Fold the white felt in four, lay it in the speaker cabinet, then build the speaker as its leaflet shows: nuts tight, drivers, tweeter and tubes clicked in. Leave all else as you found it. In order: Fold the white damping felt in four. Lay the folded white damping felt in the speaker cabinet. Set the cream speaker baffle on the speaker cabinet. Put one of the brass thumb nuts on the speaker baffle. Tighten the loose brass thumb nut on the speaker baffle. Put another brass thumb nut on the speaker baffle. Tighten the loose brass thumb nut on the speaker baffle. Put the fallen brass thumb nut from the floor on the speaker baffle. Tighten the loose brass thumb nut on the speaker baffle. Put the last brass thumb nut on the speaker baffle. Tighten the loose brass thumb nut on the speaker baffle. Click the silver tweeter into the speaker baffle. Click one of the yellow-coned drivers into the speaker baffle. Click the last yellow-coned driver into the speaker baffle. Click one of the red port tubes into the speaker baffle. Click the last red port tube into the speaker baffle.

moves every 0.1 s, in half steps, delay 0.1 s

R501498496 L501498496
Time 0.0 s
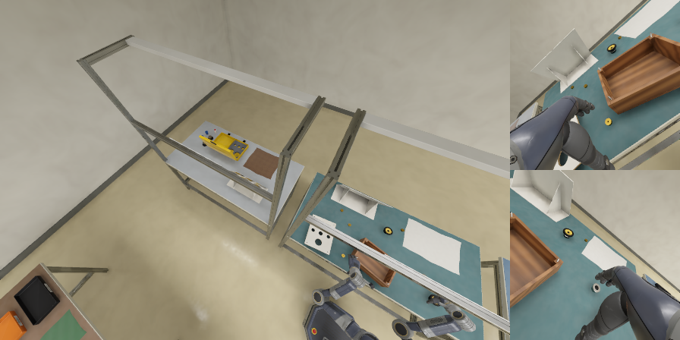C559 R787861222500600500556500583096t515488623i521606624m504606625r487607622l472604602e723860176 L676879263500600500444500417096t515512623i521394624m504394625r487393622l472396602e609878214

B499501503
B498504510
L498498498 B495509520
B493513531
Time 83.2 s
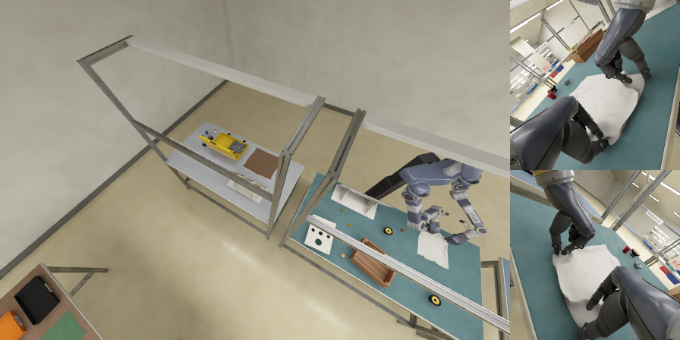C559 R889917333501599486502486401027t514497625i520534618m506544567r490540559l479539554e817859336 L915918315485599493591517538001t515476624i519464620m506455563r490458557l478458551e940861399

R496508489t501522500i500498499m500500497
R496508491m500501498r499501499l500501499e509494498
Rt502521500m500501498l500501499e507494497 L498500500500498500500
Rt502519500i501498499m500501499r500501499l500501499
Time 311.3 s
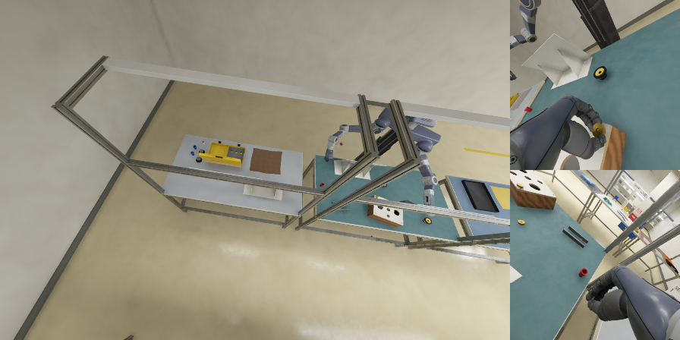C561 R717871483500600500498500400000t515543624i524550625m506551625r490541560l479541555e767838563 L907903370500600500539500408015t518469624i524437626m505441625r490457556l478458551e938838414

L507498504500528500500
L505498503499532497500
L505498503499530497500
L507498504500520500500t491467485i496522491m501512494
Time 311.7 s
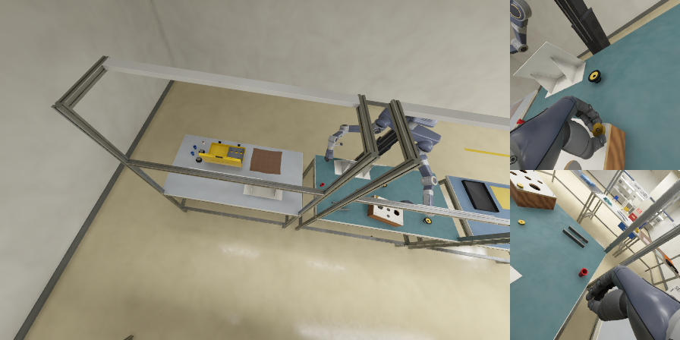C561 R717871483500600500498500400000t515543624i524550625m506551625r490541560l479541555e767838563 L906903370499600500524500403015t519469624i524437626m504442625r490457556l478458551e935837413

hold
hold
L507498504498514499500e493488493
L507498504498524499500t490467484
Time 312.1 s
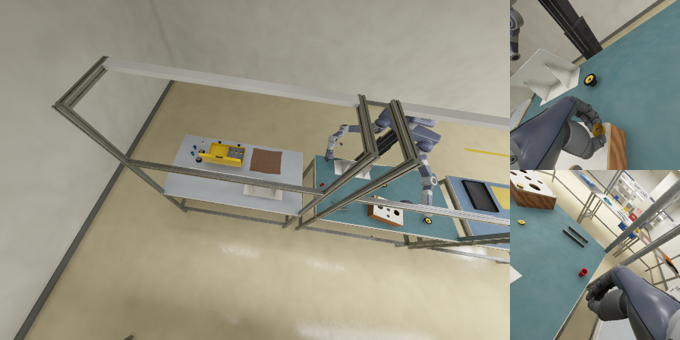C561 R717871483500600500498500400000t515543624i524550625m506551625r490541560l479541555e767838563 L906903370499600501517501401015t518469624i523436626m504442625r490457556l478458551e933837412

L507498504499528497500
L508498503499526497500
L508498503498518499500
Lt496468485i497526489m501510495
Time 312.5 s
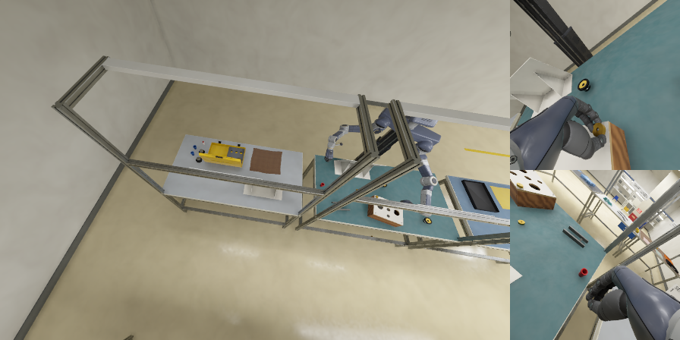C561 R717871483500600500498500400000t515543624i524550625m506551625r490541560l479541555e767838563 L906903370499600500499500400013t512467623i523436626m505444624r490457556l478458551e931835411

Lt516479491i498518493m500511494
L501498498500500500500t515485494i498509497m499514493
Lt513486495m497516493
L497500498t511485494i497507498m496517492
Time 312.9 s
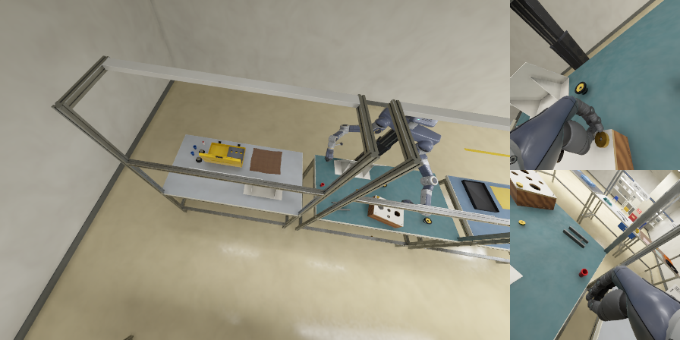C561 R718870484500600500498500400000t515543624i524550625m506551625r490541560l479541555e767838563 L908902371500600500496500400000t507448616i523452621m509443624r490457556l478458551e931835411

Lt510485493i498509497m498519491
Lt510484492i498510496
Lt505488493i497511495
R502498501 Lt501492496i496509496m499510495r500499498l500499499
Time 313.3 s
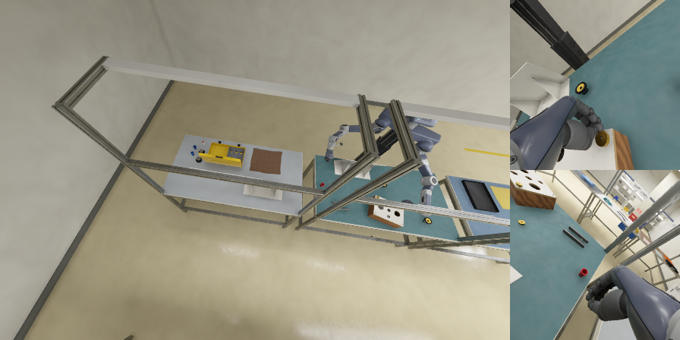C561 R717870483500600500498500400000t515543624i524550625m506551625r490541560l479541555e767838563 L908902371500600501496501400000t517444616i525451623m506450623r490457556l478458551e931835411

L502500501500500500500t499499499i498505499m498506498l500499498
Lt498507502i500502501m498501501
Lt496515505i500498503m498498503r499499498l500499499
Lt497514504i500497502r499500501l501501502
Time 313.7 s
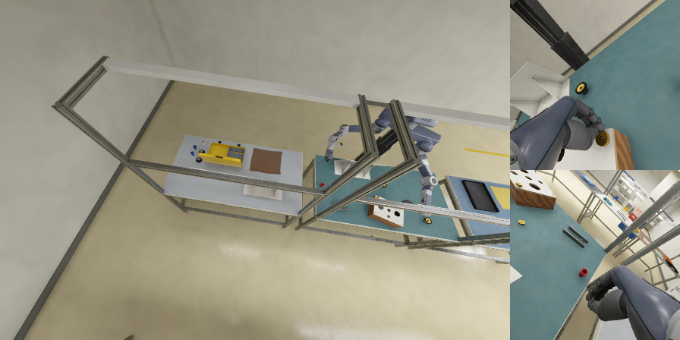C561 R717870483500600500498500400000t515543624i524550625m506551625r490541560l479541555e767838563 L907902371500600501496501400000t516445617i525450624m506451624r490456554l478458549e931835411

R502500501 Li501498501m500497502r500501503l501501503
R503498499 L502496501t498507503i499502500m500499500r500502505l501502504
R512480493500504500500 L502478501t500494498i497508496m499506496l501501503
R523458487500510500500 L502458501t502483491i495513493m499511492
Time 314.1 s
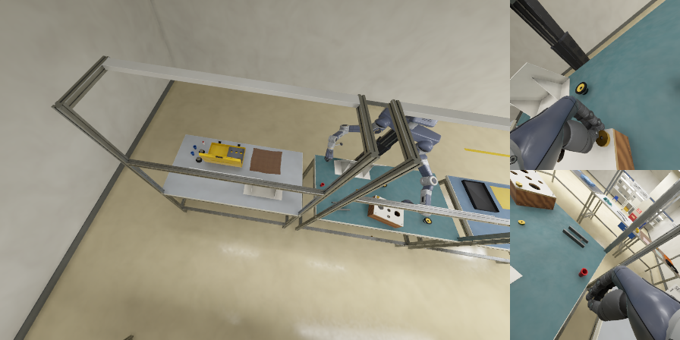C561 R717870483500600500498500400000t515543624i524550625m506551625r490541560l479541555e767838563 L907902371500600501496501400000t515448617i525450626m505452624r490457557l478459552e931835411

R535436480500514500500 L494450506500490500500t503483491i495513493r500499499l500500499e515472495
R546422470500518500500 L485450509500480500500t503484491i496510494r500499498l500499498e515468495
R558422462500522500500 L477456509500472500500t501484491e514478500
R568432454500526500500 L471462512500466500500t500486492i495510496m497509496r500499498
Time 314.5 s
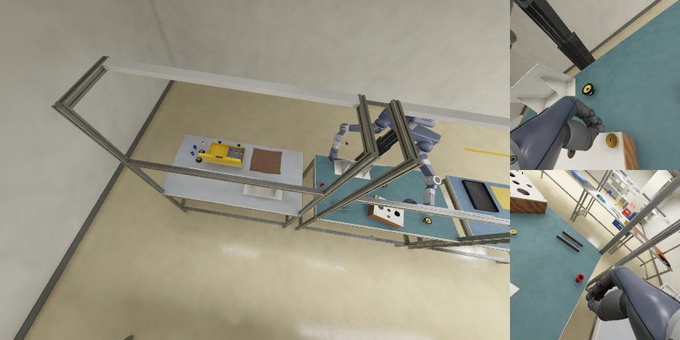C561 R724858478500600500488500401000t515543624i524550625m506551625r490541560l479541555e766834564 L906892371500600501503501400000t518445617i525452624m507454622r490457558l478459552e935830410

R578452446500528500500e490474482 L468464512500462500500t498494496i496505499m497505498r500499498l500499498
R584470441498530499500e490474472 L466462511499460502500t496501499i497502500m497502500r500499498
R588480438498530499500e490480460 L466462511499460502500t496508502i499499500m497499502r500499498l500499498
R588484438498530499500e490476450 L468464512500462500500t497512504i501497501m500496504l500500499
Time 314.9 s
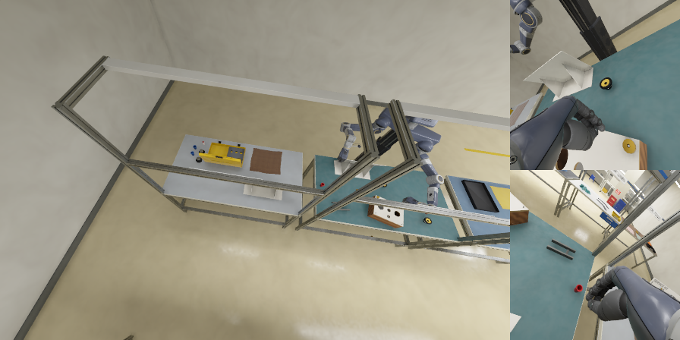C561 R740847467500600500468500405000t515543624i524550625m506551625r490541560l479541555e763828561 L898884373500600500530500405000t516446617i525452625m504454623r490456555l478458550e940828412

R584486441500530500500 L468464512500462500500m500496503r500501502l501501502
R578488446500528500500 L467464514502462501500t497511503r500502504l501502504
R563492458498520499500 L465464513501462503500r500502504l501502504
R543494471498514499500 L465464513499460502500i501498501r500501503l501501503
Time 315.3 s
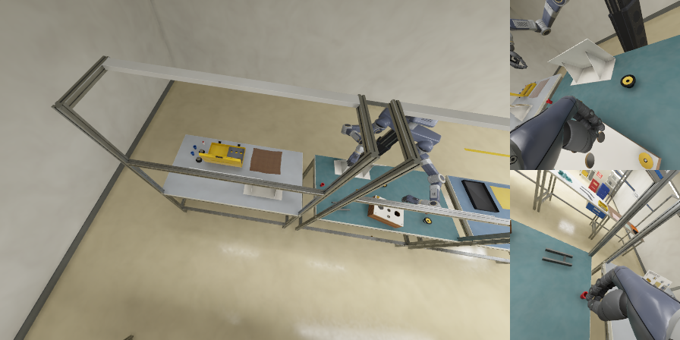C561 R758844453499600500448500414000t515543624i524550625m506551625r490541560l479541555e762823549 L891876376500600500556500417000t515448617i526451625m504454624r490457556l478459551e945829414

R523496487500508500500 L464466515500460500500i501497501e519496508
L463466516500462500500r500500501
L461468515500462500500t496509503i501498500l500500501
L460468514499462502500
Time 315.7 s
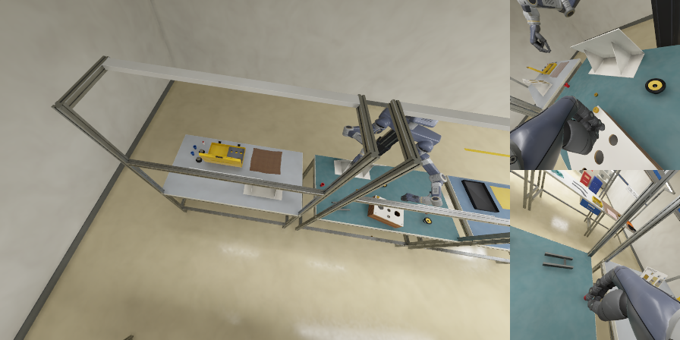C561 R765843449499600500443500418000t515543624i524550625m506551625r490541560l479541555e762821542 L883869378500600500578500437000t515450617i526450626m504455624r490458560l479460554e950829416

L459470516500462500500r500501501
L456472516500460500500i502496501
L451472516499460502500t495509502e506492502
L450474518499462502500e504484498
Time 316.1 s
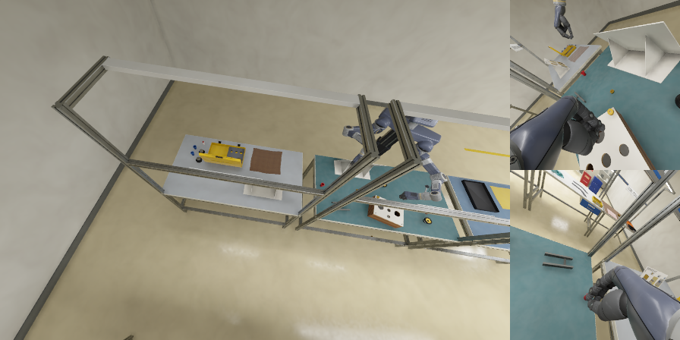C561 R764843449499600500443500418000t515543624i524550625m506551625r490541560l479541555e762821542 L874863381500600500593500463000t515450617i526451625m504455624r490459560l478460555e952829417

L451476520500462500500m499494503
L449476519500462500500
L449476516499462502500i502496501
L450478518499460502500t495509502
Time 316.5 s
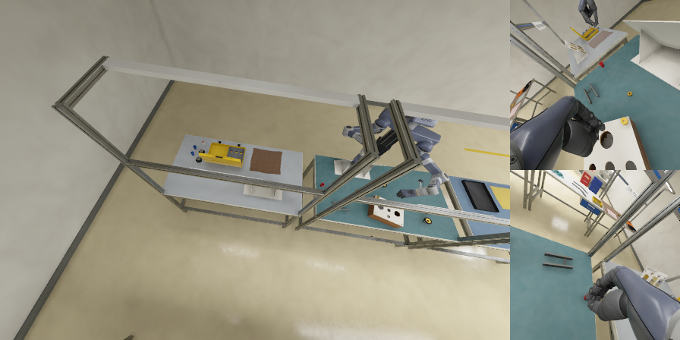C561 R764843449499600500443500418000t515543624i524550625m506551625r490541560l479541555e762821542 L862858384500600500600499491000t515451616i526451625m504455624r490459561l478460555e952825416

L450476518502460501500
L449476519502462501500e475464484
L449476519499462502500m500496502e470456483
L449478519499460502500t495515504i502496501m500495503r500501506l501501505e466456483
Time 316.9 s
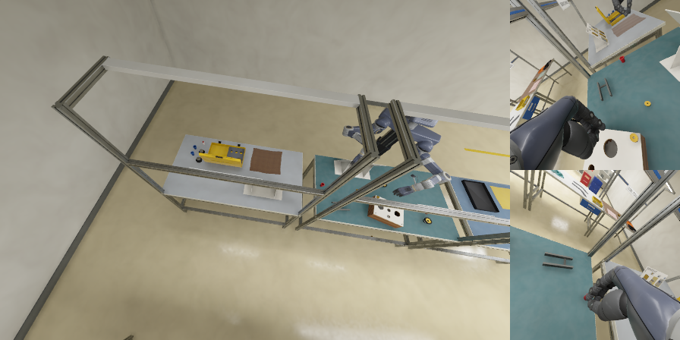C561 R764843449499600500443500418000t515543624i524550625m506551625r490541560l479541555e762821542 L851853387500600500598500520000t515454616i527450626m504454625r490459561l478460555e949819414

L450478518500460500500
L449476516500462500500i501497501
L449474516499462502500t499504502i500498501m501499500r500500501l500500501
L450478518500462500500t501502502i499499500m501500499
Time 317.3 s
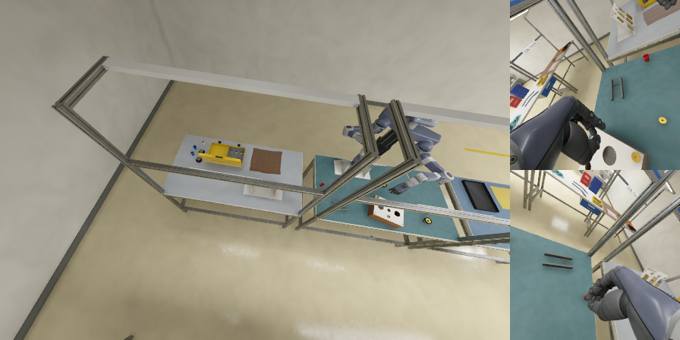C561 R764843449499600500443500418000t515543624i524550625m506551625r490541560l479541555e762821543 L840848391500600500588500547003t510467620i528448626m504449627r490460566l479461559e940810410

L455480518500464500500t502505502i498501500
L462482514499470502500t503492499i497507498m500506496r500500499l500500499e447466494
L477488509499482502500t504478493i495513495m500512492r500500497l500500497
L495494504t506468487i494517492m499516489
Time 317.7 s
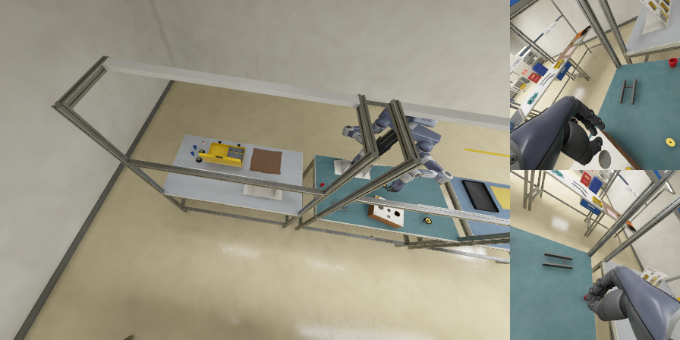C561 R764844449499600500443500418000t515543624i524550625m506551625r490541560l479541555e762821543 L830844394500600500573500568005t512470621i526449626m505450626r490460566l479461559e928802408

L503498502500498500500m500512493r500500497l501500497
Lt503486493i498507496m500508495r500500497l501499498
Lt502494497i503505498m499504498r500500497l501499498
Lt499509504i505494502m499494503r500500504l500500504
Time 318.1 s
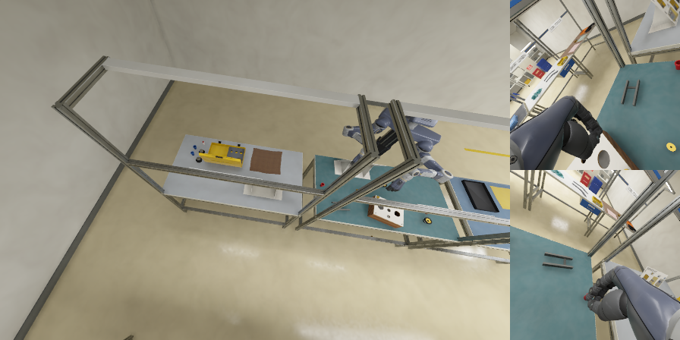C561 R764843449499600500443500418000t515543624i524550625m506551625r490541560l479541555e762821543 L829843394500600499571500571000t513458619i520454624m507454624r490460562l479461556e927801408

Lt498507504i502493503m498494503
hold
R501500503 L502498504t500501501i500498501
Lm501500500
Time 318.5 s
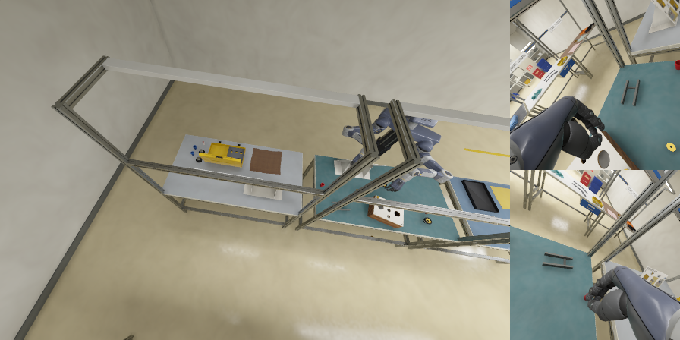C561 R764843449500600500443500418000t515543624i524550625m506551625r490541560l479541555e762821543 L829843394500600499571500571002t513465623i525448626m505448626r490460566l479461559e927801408

Lt501499501i499501500
hold
Lt501499501
Lt501498500m500501499e497510498
Lt501496501i499501499e493526496
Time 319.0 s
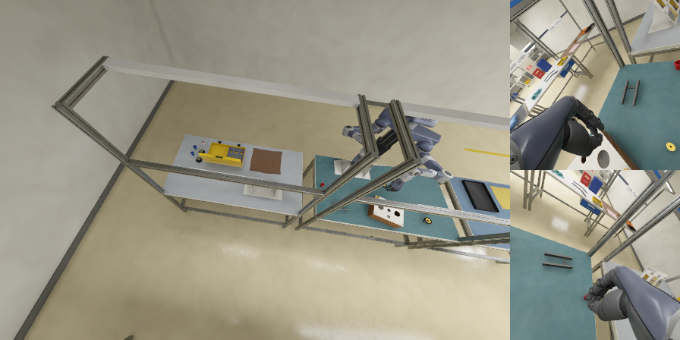C561 R764844449499600500443500418000t515543624i524550625m506551625r490541560l479541555e762821543 L829843394500600499571500571001t514464624i524449626m506448626r490460566l479461560e927801408

Lm500501499e490544493
Lt501496501e489536495
Lm500501500
Lt502485494i498507497m499507496r500499498l500500499
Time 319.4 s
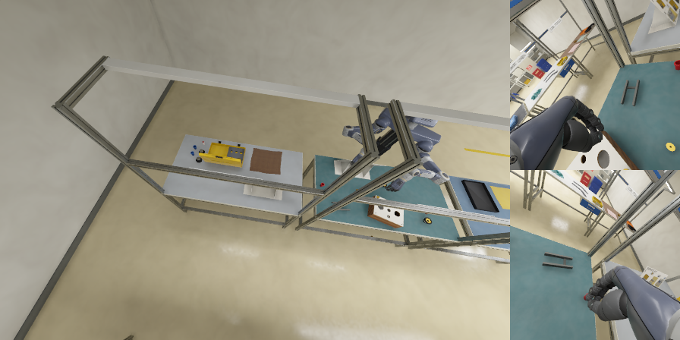C561 R764844449499600500443500418000t515543624i524550625m506551625r490541560l479541555e762821543 L829843394500600500571500571000t514461625i524450625m506449625r490460566l479461560e925807407

R502498504 Lt504473486i496513494m499513492r500500497l500500497
Lt504472486i496514494m499514492l501500497
Lt503482492i498510496m500509495r500500497
Lt502493497i502506498m502503499r500500497l501500498
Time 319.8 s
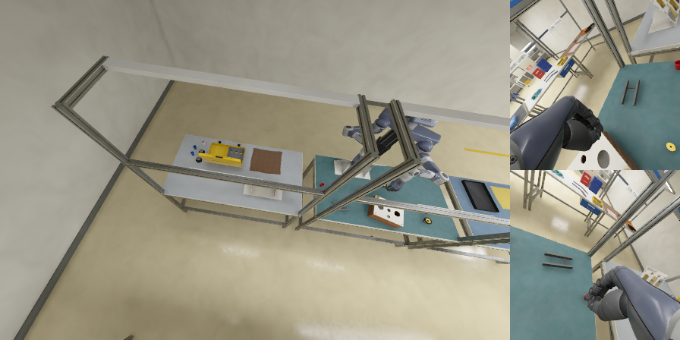C561 R764844449499600500443500418000t515543624i524550625m506551625r490541560l479541555e762821543 L829843394500600499571500571000t514455623i521449625m504452624r491460564l479461557e925808407

Lt501501500i504502500m502499501l500500498 B499496497
Li501501500m501499501r500500497l500500498 B497488492
Lt500500499l500500498 B495480488
L495496511r499499499l500499499 B493473483
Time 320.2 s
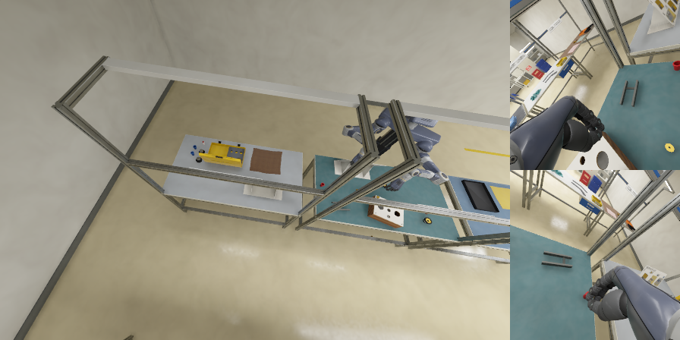C561 R763844451499600500442500419000t515543624i524550625m506551625r490541560l479541555e761821546 L827844396500600500571500570000t515458623i525450626m506451625r491460561l479460555e923808408

Lr499498500 B491466478
Li500499500 B490459473
Ll500500501 B488454470
B486449467
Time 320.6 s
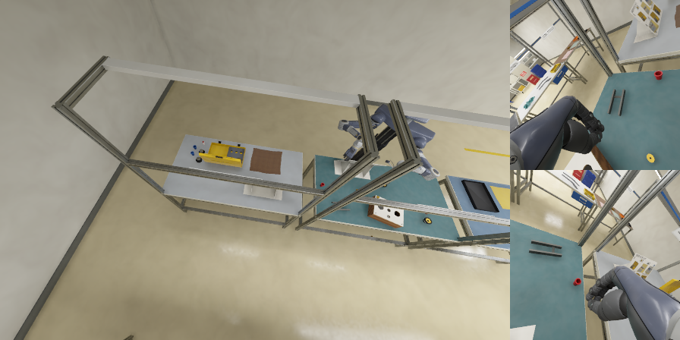C561 R749844473499600500437500423000t515543624i524550625m506551625r490541560l479541555e753821567 L809843413500600500576501565000t515459623i524452625m506451625r490459560l479459554e906807418

Lr500500501 B485444464
L501496506500500500500 B484440461
B482437458
Lm500501499 B481434457
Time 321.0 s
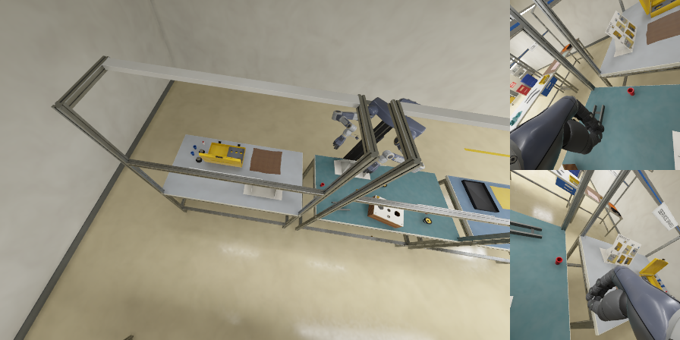C561 R730844509499600500429500430000t515543624i524550625m506551625r490541560l479541555e745821602 L784843443500600500582500557000t515460623i523452625m506451625r490459561l478460555e881808438

B481433456
Lt500498499 B481433456
B482434457
B482435458
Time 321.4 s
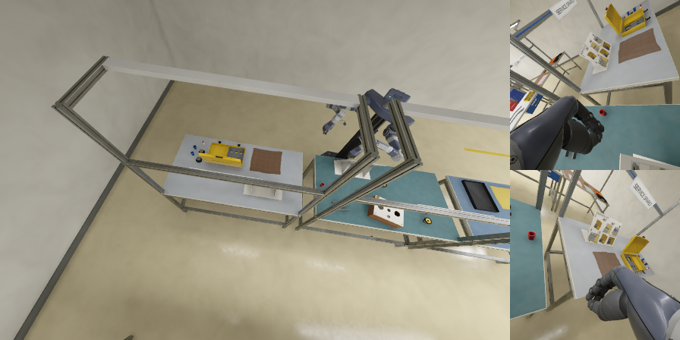C561 R712844557500600500420500440000t515543624i524550625m506551625r490541560l479541555e739821646 L756843484500600500589500545000t515460623i523452625m506451624r490459561l478460555e852807466

B483437459
B483440460
B485444463
B486448466
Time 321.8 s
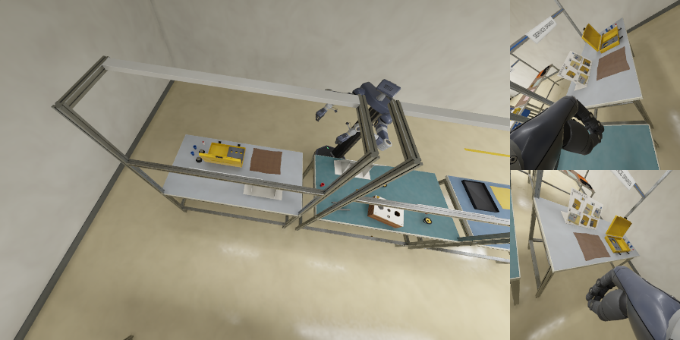C561 R701844603500600500413500451000t515543624i524550625m506551625r490541560l479541555e739821688 L736843525500600500594500534000t514460623i523452625m506451624r490459561l478460555e829807495

L505500496 B488454470
B489460474
B491466478
B493473483
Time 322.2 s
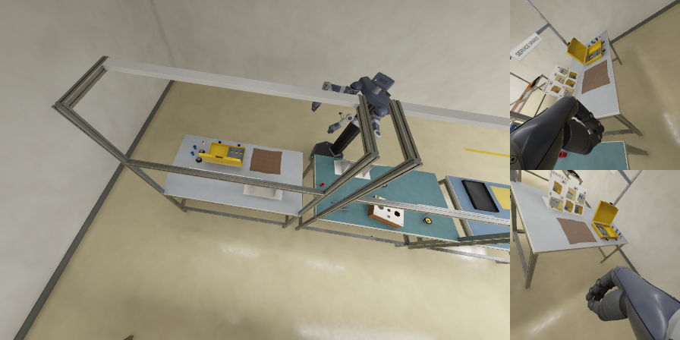C561 R697844639500600500409500459000t515543624i524550625m506551625r490541560l479541555e743821719 L724843558500600499597500525000t514460623i523452625m506451624r490459561l478460555e814808519

B496481488
B498489493
B499495497
B503498498
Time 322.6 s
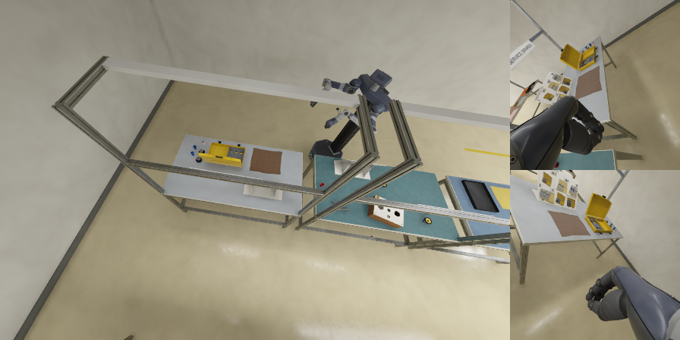C561 R696844654500600500407500463000t515543624i524550625m506551625r490541560l479541555e745821732 L720843572500600499598500521000t514460623i523452625m506451624r490459561l478460555e808808529

B508498496
B513497494
B518495491
B523492488
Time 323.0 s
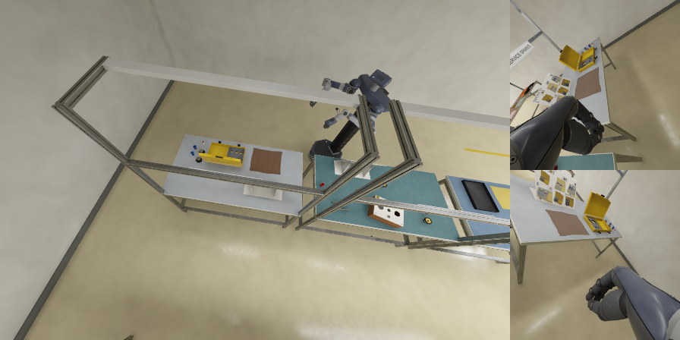C561 R694843654499600500407499464000t515543624i524550625m506551625r490541560l479541555e743821734 L717843573500600500598500520000t514460623i523452625m506451624r490459561l478460555e804808530

B528490486
B533489484
B537488482
B540487480
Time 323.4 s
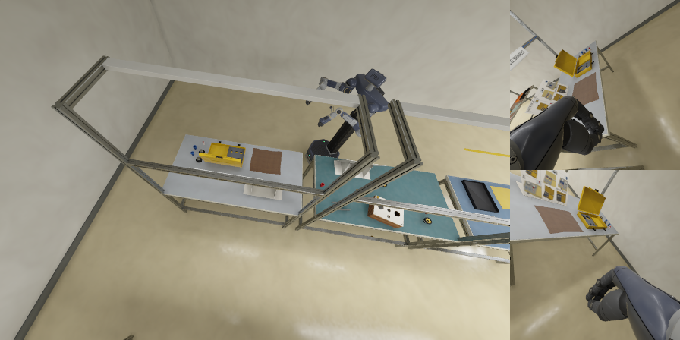C561 R681844662499600500405500468000t515543624i524550625m506551625r490541560l479541555e734821738 L701843579500600500599500515000t514460623i523452625m506451624r490459561l478460555e786808532

B544486478
Li501497500 B547485476
B549484475
B552483474
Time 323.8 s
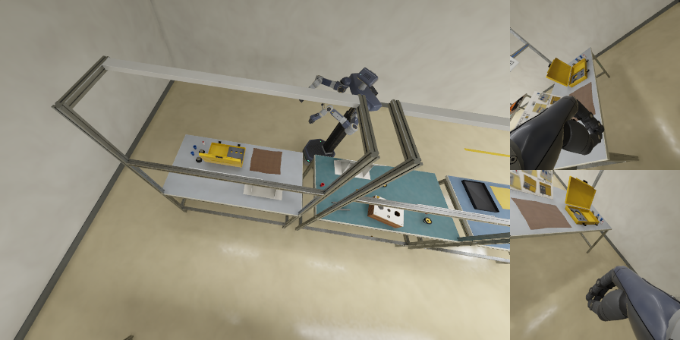C561 R662843673499600500403500474000t515543624i524550625m506551625r490541560l479541555e720821746 L676843589500600500600500509000t514460623i523452625m506451624r490459561l478460555e758808537

B554482473
B555481473
B555481472
B556481472
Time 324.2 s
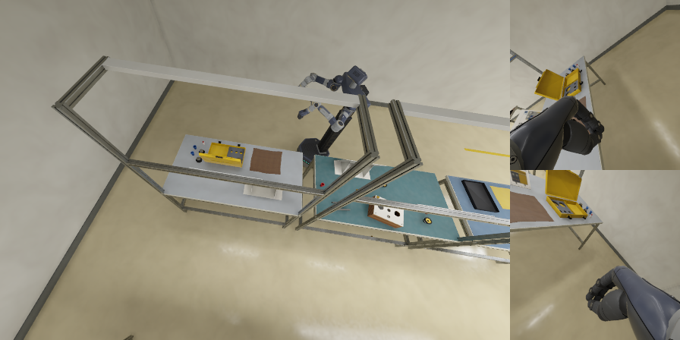C561 R640844689500600500402500482000t515543624i524550625m506551625r490541560l479541555e704821758 L647843605500600500600500501000t514460623i523452625m506451624r490459561l478460555e724808546

B556481472
B556481472
B554482473
B553483474
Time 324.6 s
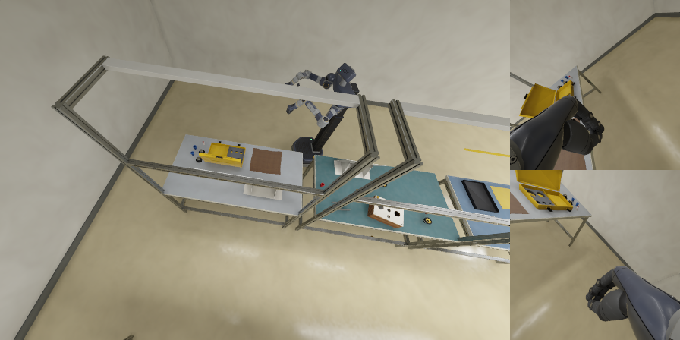C561 R618844709500600500400500491000t515543624i524550625m506551625r490541560l479541555e687821771 L618843624500600500600500492000t514460623i523452625m506451624r490459561l478460555e690808558

B551483475
B548484476
B545485477
B542486478
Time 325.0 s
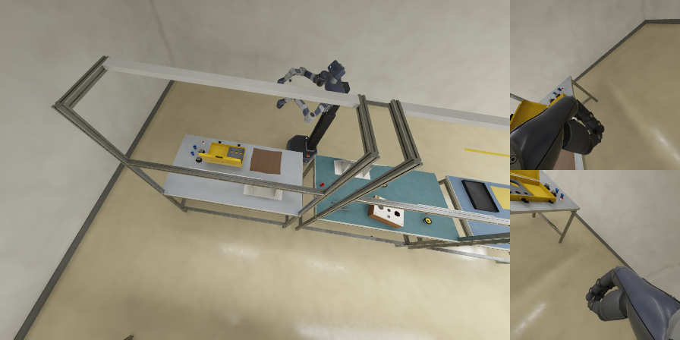C561 R599844727500600500400500498000t515543624i524550625m506551625r490541560l479541555e673821784 L592843643500600500599500484000t514460623i523452625m506451624r490459561l478460555e660808572

B538487481
B534489483
B530491485
B526492487
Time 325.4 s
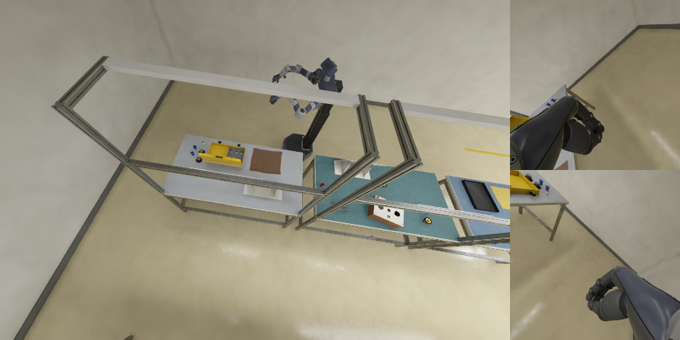C561 R586844743500600500400500504000t515543624i524550625m506551625r490541560l479541555e664821795 L574843659500600500598500479000t514460623i523452625m506451624r490459561l478460555e637808584

B521493490
B516495492
B510497495
B505498497
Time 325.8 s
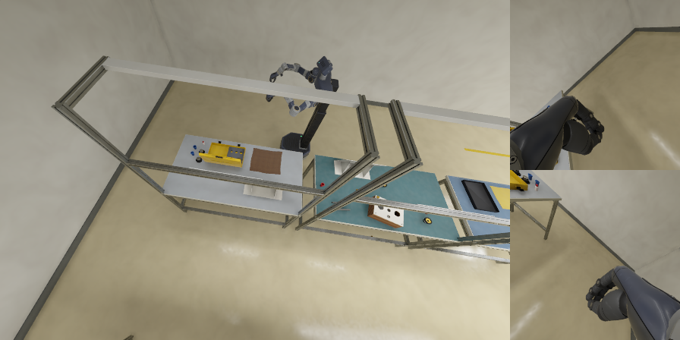C561 R579844752500600500400500508000t515543624i524550625m506551625r490541560l479541555e659821801 L565843668500600500597500475000t514460623i523452625m506451624r490459561l478460555e625807591

R505496496500500500500
B502500500
B504500501
R497502501 B507500500
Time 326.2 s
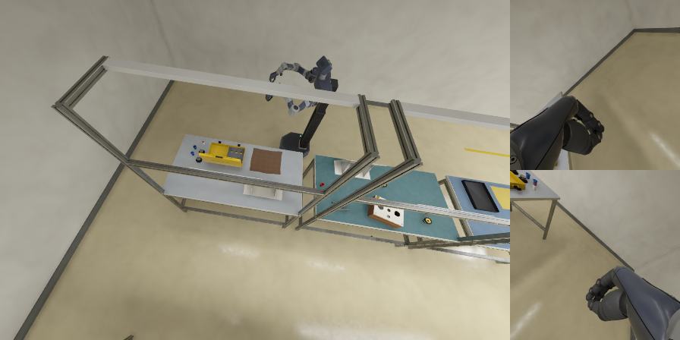C561 R579843753500600500400500508000t515543624i524550625m506551625r490541560l479541555e658821802 L564843669500600500597500475000t514460623i523452625m506451624r490459561l478460555e623807592

B509500500
B511500500
B513499500
B515499499
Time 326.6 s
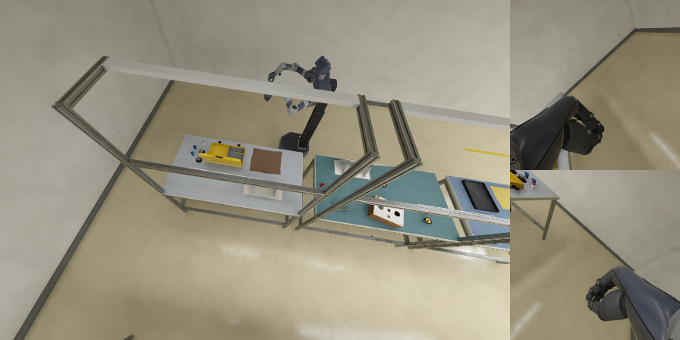C561 R574844754500600500400500508000t515543624i524550625m506551625r490541560l479541555e654821803 L559843670500600500597500475000t514460623i523452625m506451624r490459561l478460555e619808593

B517499499
B519499500
B521499500
B523499500
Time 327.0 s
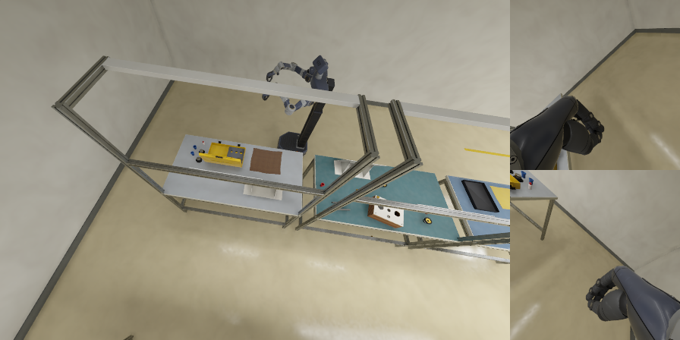C561 R568843756500600500400500508000t515543624i524550625m506551625r490541560l479541555e647821805 L553843672500600500597500475000t514460623i523452625m506451624r490459561l478460555e612808595

B525499499
B527499499
B529499500
B530498500
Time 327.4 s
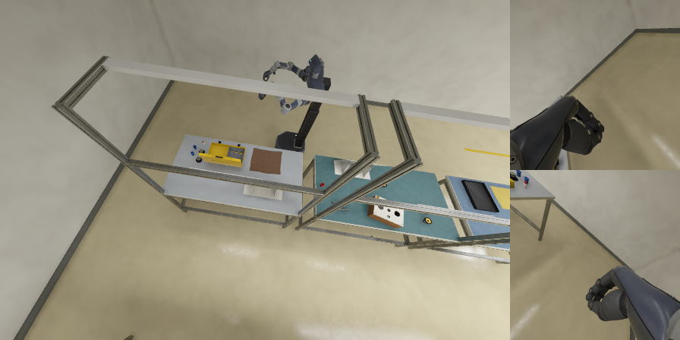C561 R557844758500600500400500508000t515543624i524550625m506551625r490541560l479541555e636821807 L542843674500600500597500475000t514460623i523452625m506451624r490459561l478460555e601808597

B532498499
B534498499
B536498500
B538498500
